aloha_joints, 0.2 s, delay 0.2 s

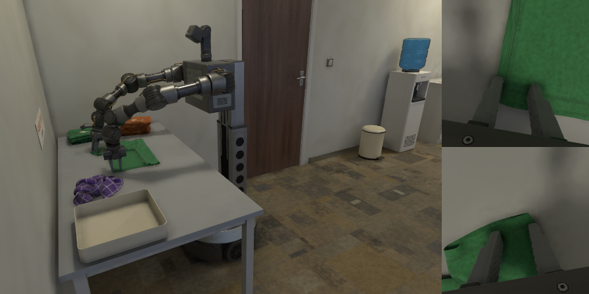R joints 85 16 -123 51 -43 8 -58, 726 -249 798, 31 7 -95, 22 -98 0, 32. L joints 86 0 -128 45 -51 27 54, 656 102 796, 0 -14 -99, -100 3 -1, 30. Torso joints 733. Base. Camera 835 1636 1454, -44 -82 -36, -88 48 -2
[1.500, -0.004, -2.228, 0.780, -0.895, 0.476, 0.948, 0.28, 1.488, 0.286, -2.151, 0.889, -0.749, 0.138, -1.016, 0.29, 0.733, 0.000, 0.000, 0.000]

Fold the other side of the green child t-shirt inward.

[1.489, -0.014, -2.238, 0.754, -0.890, 0.488, 0.942, 0.28, 1.472, 0.268, -2.157, 0.847, -0.741, 0.156, -1.026, 0.29, 0.733, 0.000, 0.000, 0.000]
